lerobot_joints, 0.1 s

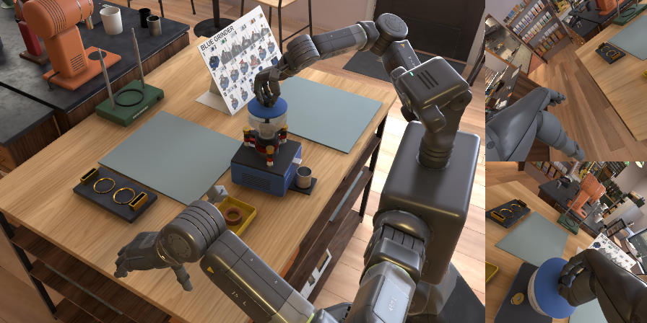R joints 122 49 -99 109 78 -85 73, 491 -211 309, -1 0 -100, 97 -22 -1, 14, tips 16 32 123, 22 61 125, 4 61 125, -13 57 122, -28 59 110. L joints 11 109 19 93 106 -78 9, 398 487 408, 0 0 -100, -100 0 0, 96, tips 15 12 123, 21 -106 124, 4 -106 125, -13 -107 122, -28 -104 102. Torso joints 295. Base. Camera 27 858 1142, 34 -65 -68, -90 -44 -2
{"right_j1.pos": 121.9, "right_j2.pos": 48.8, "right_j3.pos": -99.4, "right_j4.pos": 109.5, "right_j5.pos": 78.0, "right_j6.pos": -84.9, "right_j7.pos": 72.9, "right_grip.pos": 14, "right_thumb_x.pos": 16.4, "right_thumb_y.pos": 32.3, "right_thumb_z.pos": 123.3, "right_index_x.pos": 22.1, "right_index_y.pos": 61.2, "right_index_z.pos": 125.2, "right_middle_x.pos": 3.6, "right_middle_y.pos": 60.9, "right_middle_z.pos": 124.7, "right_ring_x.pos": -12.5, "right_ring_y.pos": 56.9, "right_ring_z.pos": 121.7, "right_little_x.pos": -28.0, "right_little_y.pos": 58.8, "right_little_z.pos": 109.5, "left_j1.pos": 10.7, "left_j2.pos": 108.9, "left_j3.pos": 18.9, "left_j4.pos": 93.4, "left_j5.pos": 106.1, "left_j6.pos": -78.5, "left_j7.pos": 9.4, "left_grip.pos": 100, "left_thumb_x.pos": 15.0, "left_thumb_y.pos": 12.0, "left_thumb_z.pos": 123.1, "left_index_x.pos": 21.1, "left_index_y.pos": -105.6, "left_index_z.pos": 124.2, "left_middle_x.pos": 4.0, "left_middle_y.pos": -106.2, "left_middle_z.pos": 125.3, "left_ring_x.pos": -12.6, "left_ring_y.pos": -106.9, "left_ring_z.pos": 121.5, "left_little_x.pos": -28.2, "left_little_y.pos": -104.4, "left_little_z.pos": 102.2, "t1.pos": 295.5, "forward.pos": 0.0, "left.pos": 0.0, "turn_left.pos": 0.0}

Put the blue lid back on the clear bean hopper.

{"right_j1.pos": 120.9, "right_j2.pos": 49.3, "right_j3.pos": -100.5, "right_j4.pos": 110.8, "right_j5.pos": 76.5, "right_j6.pos": -83.6, "right_j7.pos": 74.2, "right_grip.pos": 1, "right_thumb_x.pos": 18.4, "right_thumb_y.pos": 55.1, "right_thumb_z.pos": 114.4, "right_index_x.pos": 20.6, "right_index_y.pos": 47.4, "right_index_z.pos": 120.0, "right_middle_x.pos": 4.6, "right_middle_y.pos": 52.0, "right_middle_z.pos": 120.8, "right_ring_x.pos": -12.6, "right_ring_y.pos": 57.6, "right_ring_z.pos": 121.7, "right_little_x.pos": -28.0, "right_little_y.pos": 58.8, "right_little_z.pos": 109.5, "left_j1.pos": 10.7, "left_j2.pos": 108.9, "left_j3.pos": 19.0, "left_j4.pos": 93.4, "left_j5.pos": 106.2, "left_j6.pos": -78.5, "left_j7.pos": 9.4, "left_grip.pos": 100, "left_thumb_x.pos": 15.0, "left_thumb_y.pos": 12.0, "left_thumb_z.pos": 123.1, "left_index_x.pos": 21.1, "left_index_y.pos": -105.6, "left_index_z.pos": 124.2, "left_middle_x.pos": 4.0, "left_middle_y.pos": -106.2, "left_middle_z.pos": 125.3, "left_ring_x.pos": -12.6, "left_ring_y.pos": -106.9, "left_ring_z.pos": 121.5, "left_little_x.pos": -28.2, "left_little_y.pos": -104.3, "left_little_z.pos": 102.2, "t1.pos": 295.3, "forward.pos": 0.0, "left.pos": 0.0, "turn_left.pos": 0.0}
